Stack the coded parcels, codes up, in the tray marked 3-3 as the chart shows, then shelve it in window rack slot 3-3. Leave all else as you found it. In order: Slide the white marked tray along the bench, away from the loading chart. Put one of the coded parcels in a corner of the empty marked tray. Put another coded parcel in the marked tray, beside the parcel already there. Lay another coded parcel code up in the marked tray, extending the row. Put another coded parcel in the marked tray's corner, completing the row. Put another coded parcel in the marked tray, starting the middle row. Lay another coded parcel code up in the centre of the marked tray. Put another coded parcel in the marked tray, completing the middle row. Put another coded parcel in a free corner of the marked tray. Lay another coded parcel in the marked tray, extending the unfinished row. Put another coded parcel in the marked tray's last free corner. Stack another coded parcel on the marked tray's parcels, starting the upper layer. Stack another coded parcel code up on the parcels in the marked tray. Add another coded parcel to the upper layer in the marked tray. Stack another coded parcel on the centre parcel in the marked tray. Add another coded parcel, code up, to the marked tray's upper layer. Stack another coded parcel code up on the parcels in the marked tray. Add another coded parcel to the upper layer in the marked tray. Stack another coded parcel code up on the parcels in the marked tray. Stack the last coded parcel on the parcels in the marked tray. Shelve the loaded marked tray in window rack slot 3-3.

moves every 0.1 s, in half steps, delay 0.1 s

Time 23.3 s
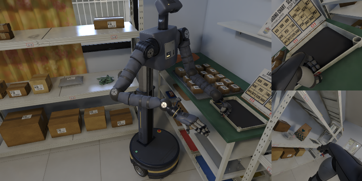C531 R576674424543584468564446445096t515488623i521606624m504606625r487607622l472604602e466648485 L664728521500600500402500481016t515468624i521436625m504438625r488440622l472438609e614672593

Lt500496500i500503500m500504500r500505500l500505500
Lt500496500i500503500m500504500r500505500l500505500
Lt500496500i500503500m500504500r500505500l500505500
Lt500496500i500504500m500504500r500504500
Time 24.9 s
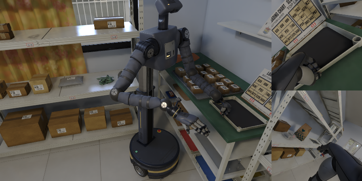C531 R576674424543584468564446445096t515488623i521606624m504606625r487607622l472604602e466649485 L663728520500600501402500481000t515460623i520448624m504448625r488448622l472450609e614672593

L461500488498504501500
L453500485498504501500
L445500485500504500500
L444498483500504500500i499520489r500503499
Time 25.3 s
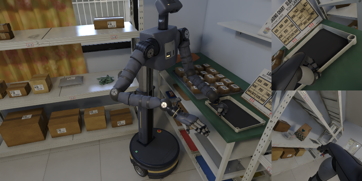C531 R576674424543584468564446445096t515488623i521606624m504606625r487607622l472604602e466649485 L654728518500600500401500484000t515459623i520447625m504449625r488450621l473451608e609673592

L447500484500506500500
L454500484
L463498487501504502500
L472500491
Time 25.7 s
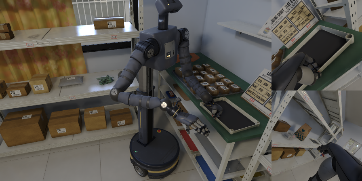C531 R576674424543584468564446445096t515488623i521606624m504606625r487607622l472604602e466649485 L643728514500600500401500488000t516460623i522447625m504449625r488451621l473451608e604674591

L481500495500502500500t502473487i498516493m501508496
L490500499t500490497i499505498m500503499r500501500
Lt499501500i499499500m500499500r500499500l500499500
L500500500t498502500i497498500m500497500r500497500l500498500
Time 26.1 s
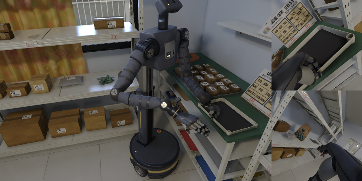C531 R576674424543584468564446445096t515488623i521606624m504606625r487607622l472604602e466649485 L639728513500600500401500489000t518461624i524447625m504449625r488452621l473451608e603674591

Lt499503500i500497500m500496500r500496500l500496500
Lt499503500i500496500m500496500r500495500l499495500
Lt499509500i499490500m500489500r500490500l499487501
Lt499507500i499493500r500491500
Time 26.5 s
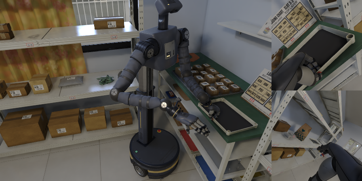C531 R576674424543584468564446445096t515488623i521606624m504606625r487607622l472604602e466649485 L639728513500600500401500489005t517464624i523443625m504445625r488448621l473447608e603674591

Lt499505500i499495500r500490501l500491501
Ll501495500
L500498500t499500500
L500486500
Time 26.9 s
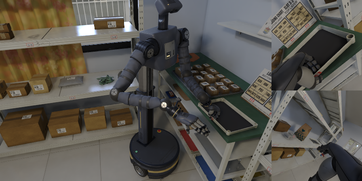C531 R576674424543584468564446445096t515488623i521606624m504606625r487607622l472604602e466649485 L640728513500600500401500489020t516471624i522436625m504436625r488436621l472435609e603674591

L500470500l500499500
L500456500e511498503
L501448502
L501448502
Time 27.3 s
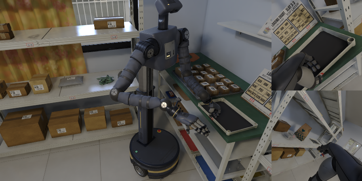C531 R576674424543584468564446445096t515488623i521606624m504606625r487607622l472604602e466648485 L640721513500600500401500489020t515471624i522436625m504436625r488435622l473433609e605674591

L500450500
L499442498
L499432498
L500442500
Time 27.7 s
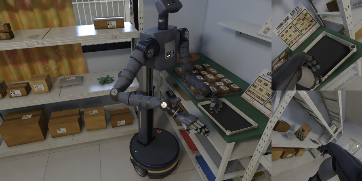C531 R576674424543584468564446445096t515488623i521606624m504606625r487607622l472604602e466649485 L639710513500600500401500489020t515471624i522436625m504436625r488435622l473433609e605673590

L501462502
L501480502
hold
hold
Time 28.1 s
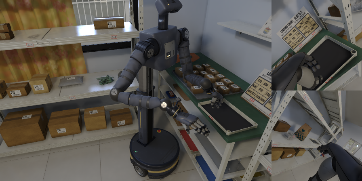C531 R576674424543584468564446445096t515488623i521606624m504606625r487607622l472604602e466649485 L639701513500600500401500489020t515471624i522436625m504436625r488435622l473433609e606673588

hold
R506498506499494503500 L515496519500498500500
R512498509500486504500 L533490541500494500500e521502529
R518498515499480507500 L549486562500490500500e526504543
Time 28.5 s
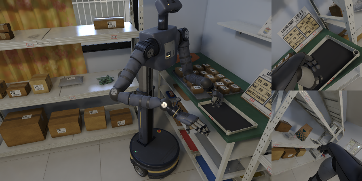C531 R577674425543585470568447448096t515488623i521606624m504606625r487607622l472604602e465645482 L643699517500600500401500487020t515471624i522436625m504436625r488435622l473433609e608673592

R520498519500476509500 L560484577500486500500t500505500i499495500m500495500r500495500l500495500e527504551
R520496519500474509500 L563486584500486500500t500513500i499487500m500487500r500489500l500487500e525502557
R519496517500476509500 L563486586500486500500t500521500i500479500m500484500r500482500l499480500e525500560
R519498517500476509500 L562490589500486500500t500525500i500475500m500479501r500477500l500479499e521498562
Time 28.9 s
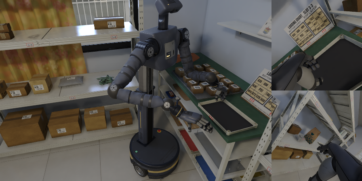C531 R581674429542587477578452461096t515488623i521606624m504606625r487607622l472604602e465636474 L655697533500600500402500478036t515478624i521427625m504428625r488428622l472425609e613674601

R521498516500474509500 L563492591500486500500t500521500i500480500m500479500r500482501l500484497e519496563
R521498516500474509500 L561496592500484500500i500488500r500486500e515494563
R519498517500476509500 L560498593500484500500l500495498e512492562
R519498517500476509500 L556500595502486499500r500496499l500496499e509490564
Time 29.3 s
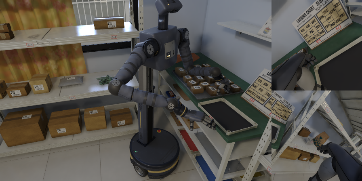C531 R585674433540590485587458477096t515488623i521606624m504606625r487607622l472604602e469624464 L669695553500600499406500467083t515502624i521404625m504405625r488405622l472405607e617673615

R519498517500476509500 L552500595502486499500e506488563
R520496519500476509500 L550502596500486500500e503486563
R520498519500474509500 L546502598500486500500
R523498519500474509500 L544502602500484500500
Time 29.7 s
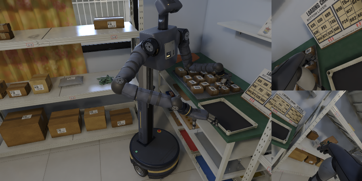C531 R589673437535593491593464493096t515488623i521606624m504606625r487607622l472604602e474619459 L680695575500600500410500457085t515503624i521403625m504404625r488403622l473404606e618670629

R523496519500474509500 L541504601500484500500
R522496518500474509500 L537504601502486499500
R521496516500476509500 L534504605502486499500e491478558
R522498518500476509500 L530504605502486499500e489476557
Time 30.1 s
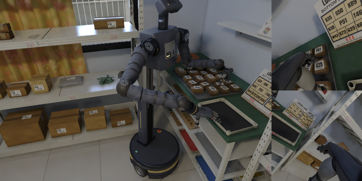C531 R594673441530595498595471512096t515488623i521606624m504606625r487607622l472604602e481622457 L689696597500600500415500447085t515503624i521403625m504404625r488403622l473404606e616667642

R523498519499474507500 L525504605500484500500e482480549
R522498518500476509500 L520504608500484500500e477482545
R521498516499476510500 L516504608502486499500e475480544
R522496518499476510500 L508506608502486499500
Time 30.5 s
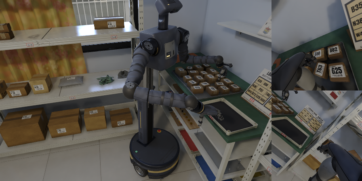C531 R599672446522597504592478533096t515488623i521606624m504606625r487607622l472604602e492625455 L695697624500600500423500436085t515503624i521403625m504404625r488403622l473404606e610661656

R520498519500476509500 L502506609500484500500
R519498517500476509500 L498506609500484500500
R521498516500476509500 L495506609502486499500
R517498513499482507500 L488506608502486499500e465482531
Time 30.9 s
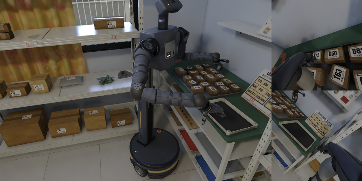C531 R603672449515599507587483547096t515488623i521606624m504606625r487607622l472604602e499626454 L695698646500600499430499429085t515503624i521403625m504404625r488403622l473404606e605658662

R510500510500488504500 L482506607500484500500e464482530
R505498504499494503500 L475508606500484500500e463484523
L469508603502486499500e459486521
R500500500500500500500 L460508601502486499500e457486517
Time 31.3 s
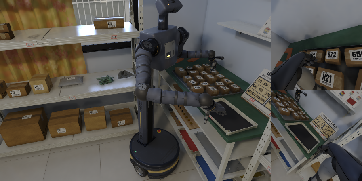C531 R605672451511599507583486554096t515488623i521606624m504606625r487607622l472604602e506626453 L689700672500600500439500421085t515503624i521403625m504404625r488403622l473404606e594654669

L455508599500484500500e458486515
L451508597501484502500
L449510596503486501500
L443512594502486499500
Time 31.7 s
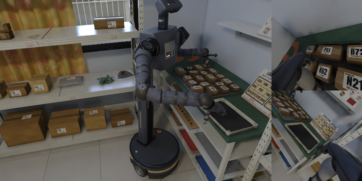C531 R605672451511599508583486554096t515488623i521606624m504606625r487607622l472604602e506626453 L679702694500600500449500414085t515503624i521403625m504404625r488403622l473404606e585651672

L438512590500486500500e457486509
L436512587500486500500e459484509
L435514583502486499500e462486506
L434514579502486499500
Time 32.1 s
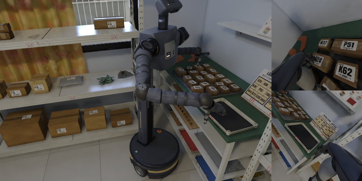C531 R605672451511599508583486554096t515488623i521606624m504606625r487607622l472604602e506626453 L665705714500600500458500409085t515503624i521403625m504404625r488403622l473404606e575648674

L437514571500486500500
L452512553500490500500
L465508536500494500500
L482504517
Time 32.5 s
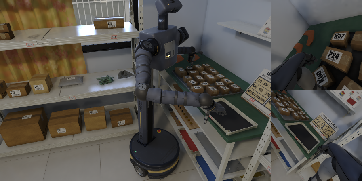C531 R605672451511599508583486554096t515488623i521606624m504606625r487607622l472604602e506626453 L653708726500600499466499406085t515503624i521403625m504404625r488403622l473404606e570646674

L496500505
hold
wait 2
L500520500503498501500
L498538501
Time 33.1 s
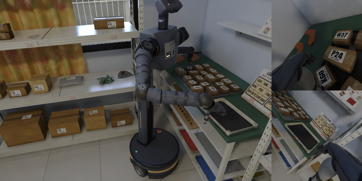C531 R605672451511599508583486554096t515488623i521606624m504606625r487607622l472604602e506626453 L653708727500600500466500406085t515503624i521403625m504404625r488403622l473404606e570647673

R500500500 L498546501
L500546500
L500542500
L500534500
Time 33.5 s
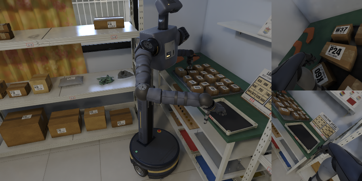C531 R605672451511599508583486554096t515488623i521606624m504606625r487607622l472604602e506626453 L653718727500600501467500406085t515503624i521403625m504404625r488403622l473404606e573651671

L500522500
L500510500
L500504500
hold
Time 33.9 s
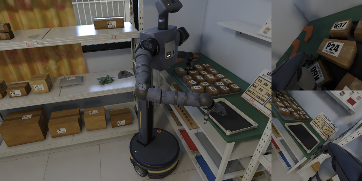C531 R605672451511599508583486554096t515488623i521606624m504606625r487607622l472604602e506626453 L653722727500600501467501406085t515503624i521403625m504404625r488403622l473404606e574652670

hold
Lt500496500i500504500m500504500r500504500l500504502
Lt500495500i500505500m500505500r500505500l500505502
Li500505500m500505500r500505500l500505502
Lt500496500i500505500m500505500r500505500l500505501
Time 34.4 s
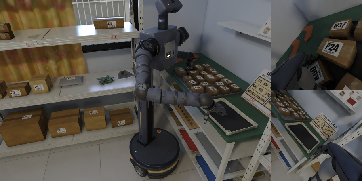C531 R605672451511599508583486554096t515488623i521606624m504606625r487607622l472604602e506626453 L653723727500600501467501406077t515499624i521407625m504408625r488407621l473409608e574652670

Lt500495500i500505500m500505500r500505500l500505500
Li500505500m500505500r500505500l500503500
Lt499500500i500505500m500505500r500505500l499496499
Lt499496500i500501500m501500500r500505500
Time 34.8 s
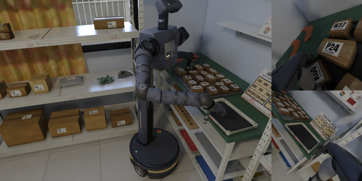C531 R605672451511599508583486554096t515488623i521606624m504606625r487607622l472604602e506626453 L653723727500600501467501406071t516498624i521412625m504412625r488413621l473415610e574652670

Lt500489501i500502500m501500500
Lt500482500i500504500m500501500r500501500
Lt500482500i500506500m500503500
Li500508500m500504499r500502500
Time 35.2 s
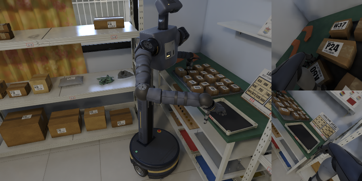C531 R605672451511599508583486554096t515488623i521606624m504606625r487607622l472604602e506626453 L653723727500600501467501406069t516496625i521412625m504412625r487413622l472410609e574652670

Lm500505499
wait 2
L500494500
L500486500e495490507
L500470500e489484513
L499450498
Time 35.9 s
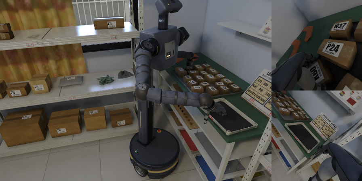C531 R605672451511599508583486554096t515488623i521606624m504606625r487607622l472604602e506626453 L653720727500600501467501406069t516496625i521412625m504412625r487413622l472410609e573650671

L499426494
L499416482500502500500
L501436449498506501500
L501462417498510501500
